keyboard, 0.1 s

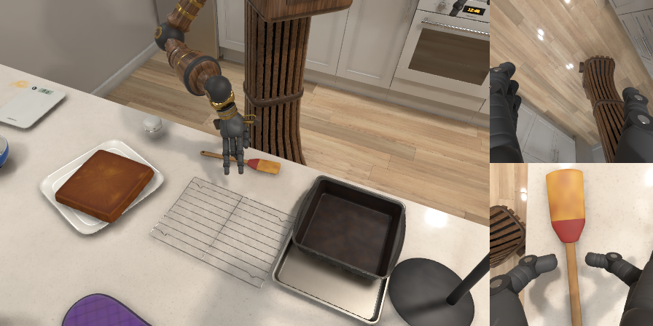R -4 859 836, 31 94 -16, -28 -7 -96, 31, tips 0 -25 129, 23 102 130, 0 23 130, -23 103 129. L 662 496 1064, 0 100 0, -94 0 -33, 126, tips 0 76 145, 23 -74 147, 0 -74 147, -23 -74 147. Camera 1818, 0 74 68, 100 0 0

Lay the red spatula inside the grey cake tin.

R> d1 f5 x1
